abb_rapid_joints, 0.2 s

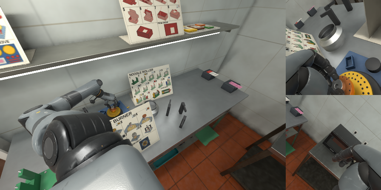R joints 45 99 -13 100 -85 83 -159, 510 -328 587, 0 0 -100, 100 0 0, 96, tips 17 -13 122, 29 106 123, 6 107 125, -18 107 121. L joints -40 56 31 80 104 -59 -71, 232 673 118, -1 1 -100, -95 31 1, 17, tips 22 -31 123, 25 -67 125, 6 -61 124, -13 -42 57. Torso joints 858. Base. Head 54 43. Camera 98 69 768, 43 60 -68, 81 -58 0
T_ROB_R: MoveAbsJ [45.2,99.1,-13.1,100.0,-85.5,82.8,-159.1], vmax, fine, tool0;
T_ROB_R: g_MoveTo 96.0;
T_ROB_R: Set_thumb [16.8,-12.7,121.9];
T_ROB_R: Set_index [29.1,106.0,123.5];
T_ROB_R: Set_middle [5.6,107.0,124.6];
T_ROB_R: Set_ring [-18.0,106.8,121.1];
T_ROB_L: MoveAbsJ [-40.3,56.0,31.0,80.1,104.2,-59.0,-70.6], vmax, fine, tool0;
T_ROB_L: g_MoveTo 16.7;
T_ROB_L: Set_thumb [22.2,-30.5,122.5];
T_ROB_L: Set_index [25.3,-66.5,124.8];
T_ROB_L: Set_middle [5.6,-61.0,124.3];
T_ROB_L: Set_ring [-13.5,-42.2,56.6];
Set_torso [857.8];
Set_base [0.0,0.0,0.0];
Set_head [54.5,42.9];

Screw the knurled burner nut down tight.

T_ROB_R: MoveAbsJ [44.3,99.8,-12.6,99.9,-84.8,82.2,-159.5], vmax, fine, tool0;
T_ROB_L: MoveAbsJ [-39.6,56.4,31.1,79.4,104.9,-61.6,-74.1], vmax, fine, tool0;
T_ROB_L: g_MoveTo 2.2;
T_ROB_L: Set_thumb [19.1,-69.5,103.5];
T_ROB_L: Set_index [23.2,-42.1,115.4];
T_ROB_L: Set_middle [5.6,-41.8,113.2];
T_ROB_L: Set_ring [-13.4,-43.2,56.2];
